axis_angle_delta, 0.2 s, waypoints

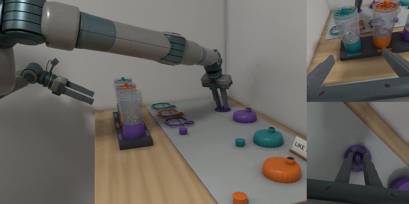R 800 -639 30, 38 -14 -91, -35 -94 0, 26. L 528 -105 132, 43 -75 -50, -87 -50 0, 128. Base. Camera -540 -792 427, 90 34 -26, 33 -94 -7

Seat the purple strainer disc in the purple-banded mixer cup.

right position: 0.0 0.0 0.0; rotation: -0.10 0.22 -0.97 0.1; gripper: 0.0
left position: 0.0 0.0 0.0
base: 0.0 0.0 0.0
